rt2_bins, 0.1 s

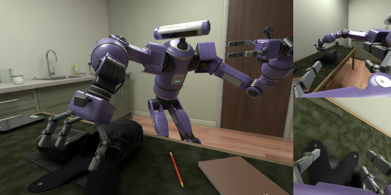R 719 -630 97, 25 -49 -83, -63 -73 24, 128. L 519 59 354, -26 -96 -7, -95 25 18, 128. Camera 1130 -546 329, -94 28 -22, 29 96 -3

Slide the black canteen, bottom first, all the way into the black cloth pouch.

0 122 134 127 144 135 126 0 128 128 128 128 128 128 0
